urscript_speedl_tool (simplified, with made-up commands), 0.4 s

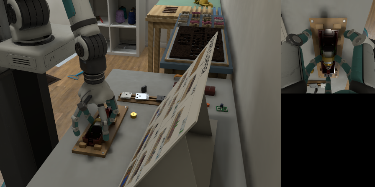R -134 510 712, 0 100 0, -39 0 92, 124, tips 0 -79 147, 72 -23 147, 16 22 147, -61 84 139, -26 -8 147. Base. Camera 1364, 0 50 87, 100 0 0

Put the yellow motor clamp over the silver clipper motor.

speedl(in_tool([0.000, 0.000, 0.000, 0.00, 0.00, 0.00]), a=5)
rq_move(54)
set_thumb([0.000, 0.000, 0.000])
set_index([0.000, 0.000, 0.000])
set_middle([0.015, 0.016, 0.002])
set_ring([0.000, 0.000, 0.000])
set_little([-0.018, -0.012, 0.002])
set_base([0.000, 0.000, 0.000])
